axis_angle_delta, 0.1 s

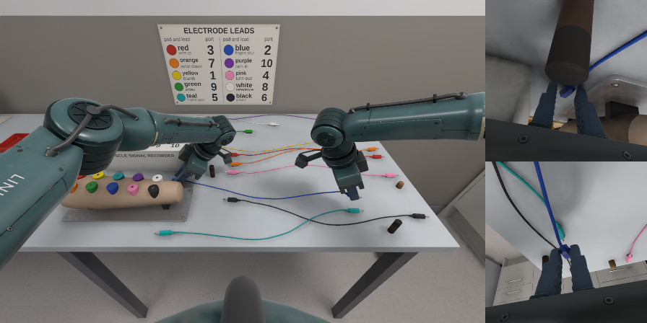R 462 -271 69, -4 -49 -87, 100 -8 0, 13. L 561 190 17, -6 65 -76, -100 -9 0, 24. Base. Head 0 42. Camera 113 0 487, 74 0 -67, 0 -100 0

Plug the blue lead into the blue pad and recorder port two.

right position: 0.0 0.0 0.0; gripper: 0.0
left position: 0.0 0.1 -0.4; rotation: -0.34 -0.25 -0.90 0.1
